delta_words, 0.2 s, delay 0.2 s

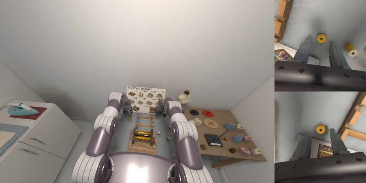R 228 865 535, 0 100 1, -91 0 -41, 46. L -96 866 530, 0 100 0, -97 0 -24, 46. Base. Camera 920, 0 69 72, 100 0 0

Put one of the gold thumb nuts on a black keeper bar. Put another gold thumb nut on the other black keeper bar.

R left 1 down 7 near 1 L left 2 down 7 near 1 B500500500
